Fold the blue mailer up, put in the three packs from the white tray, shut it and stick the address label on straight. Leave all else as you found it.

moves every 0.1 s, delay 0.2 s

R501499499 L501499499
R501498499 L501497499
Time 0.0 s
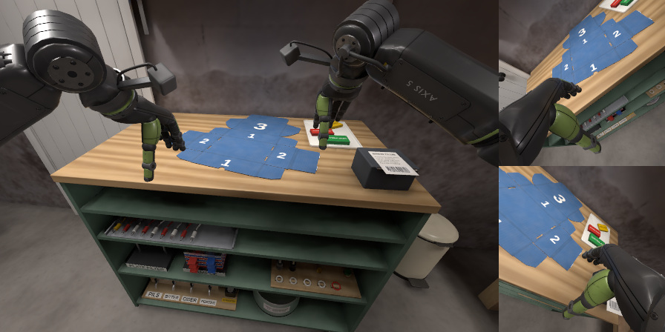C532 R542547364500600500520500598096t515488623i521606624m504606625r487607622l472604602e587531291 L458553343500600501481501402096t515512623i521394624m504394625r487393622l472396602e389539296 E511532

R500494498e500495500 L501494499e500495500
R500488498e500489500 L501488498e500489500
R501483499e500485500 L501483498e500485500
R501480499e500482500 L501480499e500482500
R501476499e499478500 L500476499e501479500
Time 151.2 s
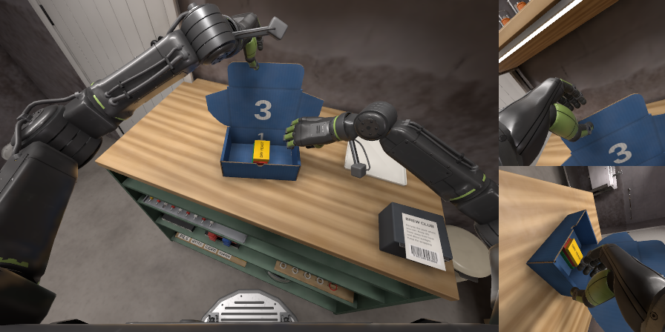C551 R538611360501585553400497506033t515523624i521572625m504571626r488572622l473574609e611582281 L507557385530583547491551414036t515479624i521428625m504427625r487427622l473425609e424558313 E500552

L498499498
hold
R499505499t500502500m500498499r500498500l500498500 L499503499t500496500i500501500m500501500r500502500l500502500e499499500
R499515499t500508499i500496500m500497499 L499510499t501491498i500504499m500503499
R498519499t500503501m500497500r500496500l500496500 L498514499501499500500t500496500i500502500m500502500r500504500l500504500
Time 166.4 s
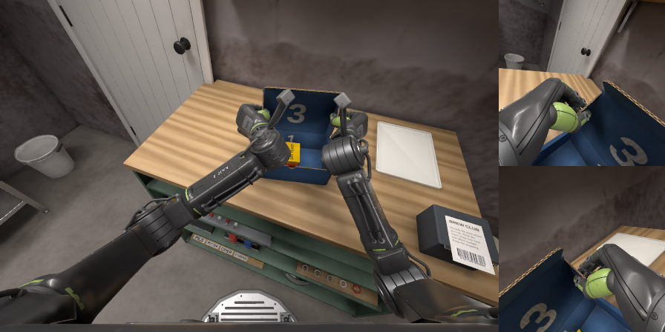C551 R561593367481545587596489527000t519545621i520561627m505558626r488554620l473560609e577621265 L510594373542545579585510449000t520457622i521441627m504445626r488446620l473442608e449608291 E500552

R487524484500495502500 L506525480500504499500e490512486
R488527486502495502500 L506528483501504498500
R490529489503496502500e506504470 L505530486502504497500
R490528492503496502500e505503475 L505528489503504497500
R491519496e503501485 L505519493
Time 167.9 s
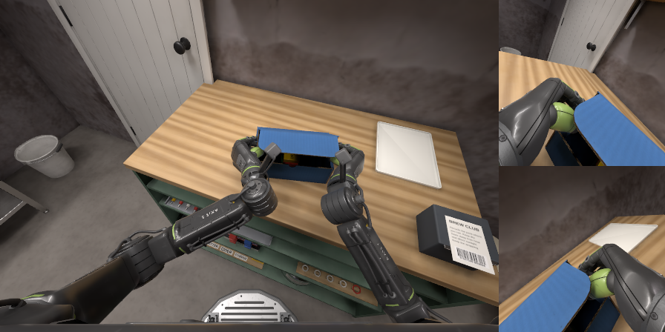C551 R560608354476538589595490529000t518543622i521558626m505555626r488554620l473560609e582624244 L507609361546538580584510447000t519459623i521441628m504445626r488448620l474442609e440617280 E500552

Ri499480492m500493496 L500499495t498517500i500482498m500485500r500486501l499484500
L499499488t496533500i500474497m500475499r500473501l499481501
L494499468500502500500t496527501i500482496r500478501l500485500e486506488
L487496454499505501500t497512501i500491499m500489500r500488500l499490499e474507482
L478484469493514503500i500499500r499496500e459496493
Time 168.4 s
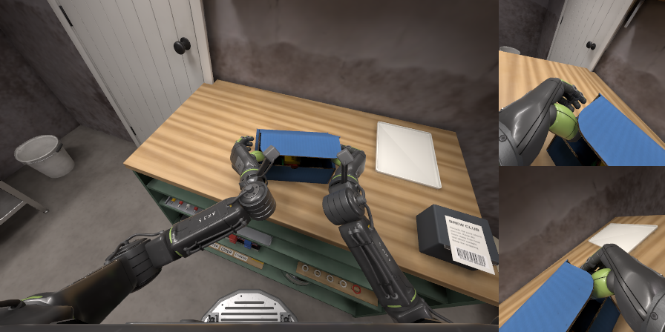C551 R561608354476538589595490530000t518543622i517557626m504555625r488554620l473559609e582624243 L507610357548539579583509445047t517484624i521421626m504424625r488425622l473422610e439617279 E500552

L473472493488522505500i500501500e448479512
L475466507488526508500e448466525
L481466510490526512500t500499500e457460528
L491469509494523518500e472459530
L501474507499521522500e486461531
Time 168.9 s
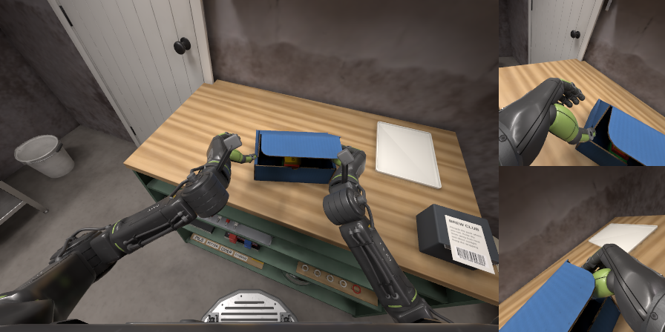C551 R561608354476538589595490530000t518543622i516557626m504555625r488554620l473559609e583624243 L496599348565555552559506420057t515489625i521417625m504418626r487417621l473416609e417611280 E500552

L508480507503519524500e496465529
L511483506505517525500
L511483506507516526500
L512484506507516526500
L512484506506516526500
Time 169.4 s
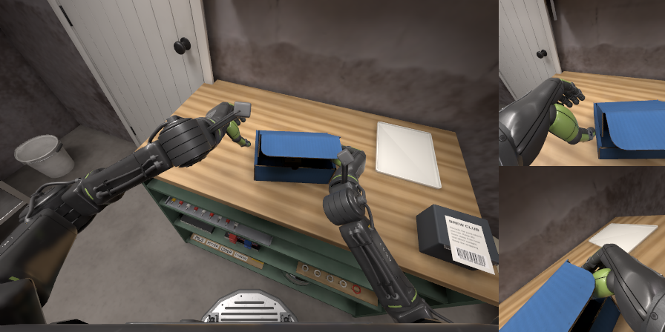C551 R561609354476538589595490530000t518543622i516557626m504555625r488554620l473559609e583624243 L498588351549581533519526406056t515489625i521417625m504418626r487417621l473416609e410591296 E500552

Rt502525486m500493497l500499500 L514485505506516525500e511467521
L518486504506517525500
L526489503505516524500
L541497499501512517500
L555505494497507510500
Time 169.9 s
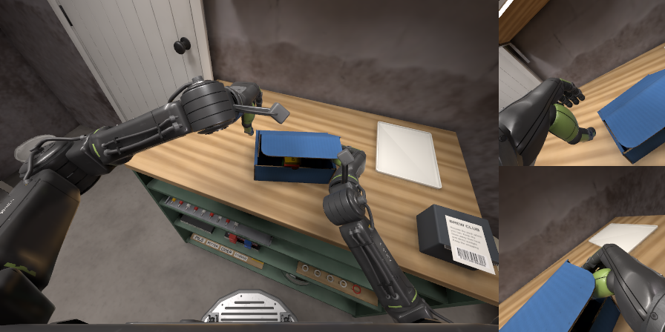C551 R561608354476538589595490530000t518544622i516557626m504556625r488554620l473558609e583624243 L505581355516593533474536411056t515489625i521417625m504418626r487417621l473416609e417573308 E500552

L561509492495504505500e558492511
L559510492495503503500e555492506
L547509493496502502500
L533505494497502501500e532493500
R498502500499500500500t501525485i503480491m501494497l500499500 L516502497e515493500
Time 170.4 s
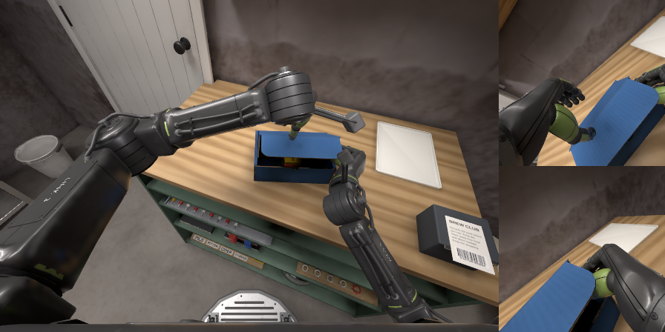C551 R561608354476538589595490530000t518543622i516557626m504555625r488554620l473558609e582624243 L534585351504596526458525413056t515489625i521417625m504418626r487417621l473416609e444566315 E500552

L504500499
hold
hold
L499498499500500500500
hold
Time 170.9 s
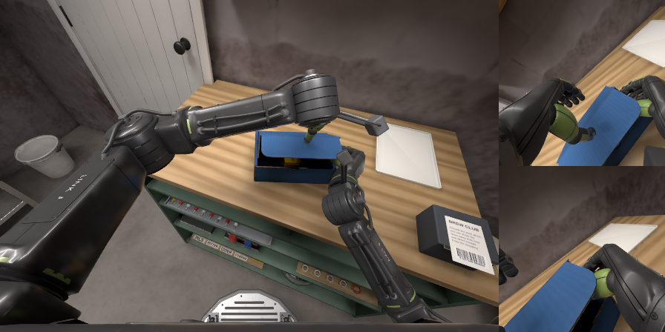C551 R561609354476538589595490529000t518544621i516557626m504556625r488554620l473557609e582624243 L541587351503597524457523413056t515489625i521417625m504418626r487417621l473416609e453564315 E500552

L501502497499497500500e504498500
L505509494499492500500e511493500
R501500499499496500500t500513494i503488496m500497499 L506513493498492500500e512491500
R505499500499491500500t500499500i500499500m500499500 L503513496498495500500e506495500
R506498500499491500500t500498500i499502500m500502500r500502500l500502500 L500508499499498500500
